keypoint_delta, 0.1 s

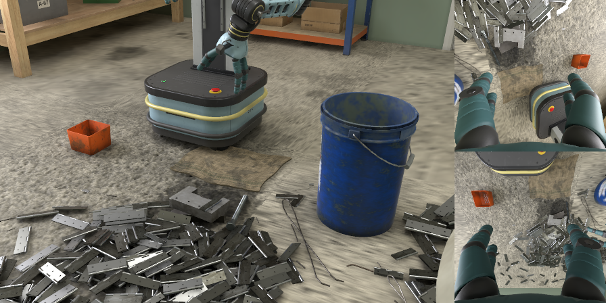R -228 276 1579, 0 100 0, 87 0 -49, 112, tips 19 -66 131, 19 66 131, -19 66 131, -19 -66 131. L -16 462 1369, -32 93 20, -80 -38 47, 112, tips 19 66 131, 19 -66 131, -19 -66 131, -19 66 131. Camera 909, 0 46 89, 100 0 0

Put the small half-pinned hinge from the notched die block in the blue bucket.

R500500500 L450490478522519502517496479
